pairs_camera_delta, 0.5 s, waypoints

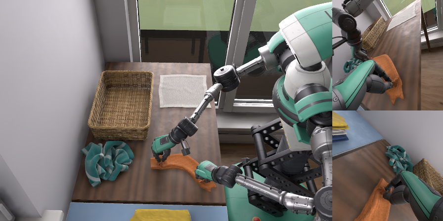R -23 213 1340, -2 69 72, -100 4 -8, 0, tips 13 39 125, 16 52 126, 6 45 63, -10 43 56, -22 42 51. L 163 277 1276, -6 64 77, 60 64 -48, 0, tips 14 -37 126, 17 -50 125, 6 -45 63, -10 -43 56, -22 -42 51. Base. Camera 1141, 0 -69 -72

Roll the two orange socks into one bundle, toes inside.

R: position x=-7 y=+1 z=+0 grip=+21 thumb thumb_x=+2 thumb_y=-21 thumb_z=+0 index index_x=-1 index_y=+20 index_z=+0 middle middle_x=+0 middle_y=-2 middle_z=+9 ring ring_x=+0 ring_y=-2 ring_z=+7 little little_x=+1 little_y=-2 little_z=+7 | L: position x=+5 y=+5 z=-5 grip=+23 thumb thumb_x=+1 thumb_y=+19 thumb_z=-1 index index_x=-2 index_y=-25 index_z=+0 middle middle_x=+0 middle_y=+2 middle_z=+7 ring ring_x=+0 ring_y=+3 ring_z=+9 little little_x=+1 little_y=+3 little_z=+8 | base forward=+0 left=+0 turn_left=+0.0
